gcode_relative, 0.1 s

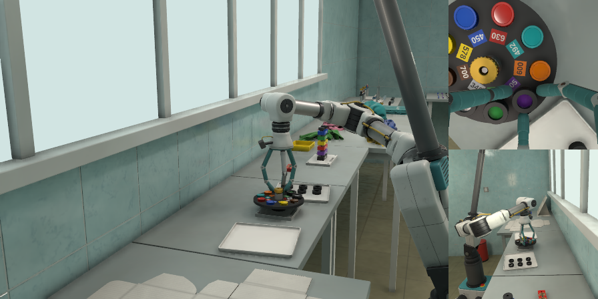R 571 -144 879, 0 0 -100, 58 -81 0, 36, tips 0 -23 199, 22 13 199, -21 13 199. Base. Camera -80 1295 1361, 51 -84 -21, -86 -51 -2

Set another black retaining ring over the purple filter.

G91 G1 X0.0 Y-0.1 Z3.1 A0.0 B0.0 C0.0 S35.7
M100 (middle) 1.6 -0.2 -0.1
